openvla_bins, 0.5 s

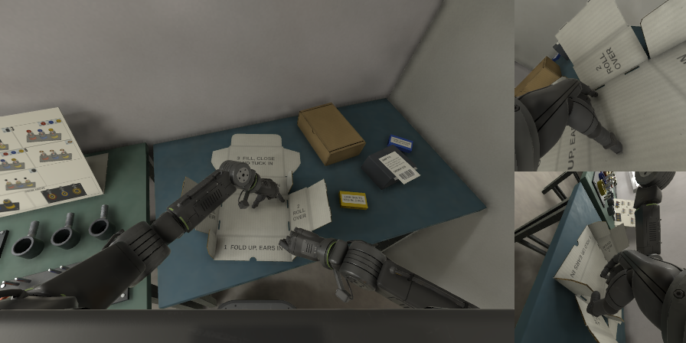R 106 194 616, 0 11 99, -98 -20 2, 19, tips 14 17 91, 14 62 91, 5 36 63, -8 34 55, -18 33 50. L 39 107 766, 2 63 78, -98 18 -13, 62, tips 12 12 103, 12 -90 103, 5 -36 63, -8 -34 55, -18 -33 50. Base. Head 0 56. Camera 704, 0 -56 -83

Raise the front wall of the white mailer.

129 136 141 128 128 128 40 129 131 128 129 124 128 128 128 128 128 128 128 128 128 128 128 128 128 128 128 128 150 128 126 128 128 129 128 128 128 128 128 128 128 128 128 128 128 128 128 128 128
